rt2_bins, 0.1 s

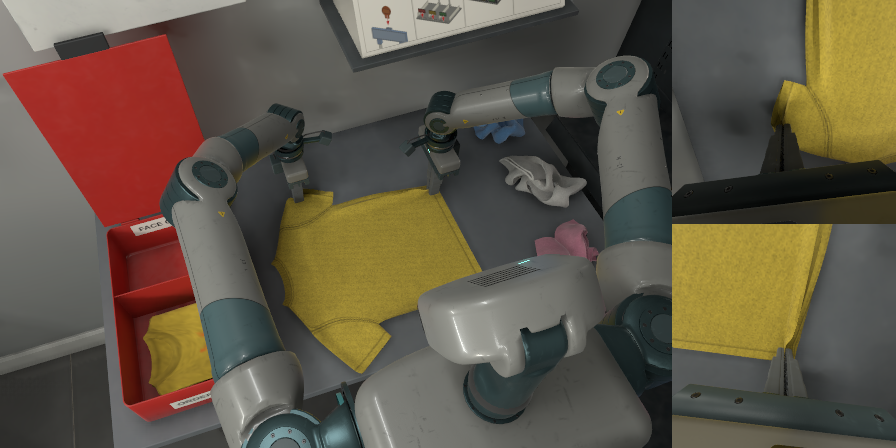R 660 -227 15, 0 0 -100, 100 0 0, 2. L 749 93 14, 1 0 -100, -100 -1 -1, 2. Base. Camera -77 187 1126, 54 -12 -83, -30 -95 -6

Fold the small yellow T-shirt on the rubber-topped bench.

0 128 128 130 128 128 128 255 128 128 133 128 128 128 253 128 128 128
